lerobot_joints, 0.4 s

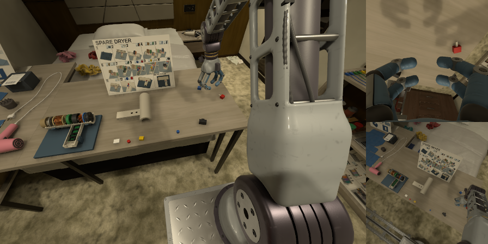R joints 6 38 94 -8 56 67, 849 -88 116, -14 -10 -99, 37 -93 4, 31, tips 18 -24 131, 18 24 131, -18 24 131, -18 -24 130. Torso joints 394. Base. Camera 292 175 559, 62 -12 -78, -20 -98 0
{"j1.pos": 6.0, "j2.pos": 37.9, "j3.pos": 93.9, "j4.pos": -7.9, "j5.pos": 55.7, "j6.pos": 67.2, "grip.pos": 25, "thumb_x.pos": 18.1, "thumb_y.pos": -23.7, "thumb_z.pos": 130.7, "index_x.pos": 18.4, "index_y.pos": 23.8, "index_z.pos": 130.6, "middle_x.pos": -18.4, "middle_y.pos": 23.7, "middle_z.pos": 130.5, "ring_x.pos": -18.4, "ring_y.pos": -23.5, "ring_z.pos": 130.4, "t1.pos": 394.2, "forward.pos": 0.0, "left.pos": 0.0, "turn_left.pos": 0.0}

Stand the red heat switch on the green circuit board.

{"j1.pos": 10.7, "j2.pos": 50.2, "j3.pos": 80.2, "j4.pos": -11.5, "j5.pos": 61.0, "j6.pos": 55.1, "grip.pos": 25, "thumb_x.pos": 18.1, "thumb_y.pos": -24.0, "thumb_z.pos": 130.3, "index_x.pos": 18.4, "index_y.pos": 24.4, "index_z.pos": 130.3, "middle_x.pos": -18.4, "middle_y.pos": 24.3, "middle_z.pos": 130.3, "ring_x.pos": -18.4, "ring_y.pos": -23.7, "ring_z.pos": 130.3, "t1.pos": 394.2, "forward.pos": 0.0, "left.pos": -0.1, "turn_left.pos": 0.0}
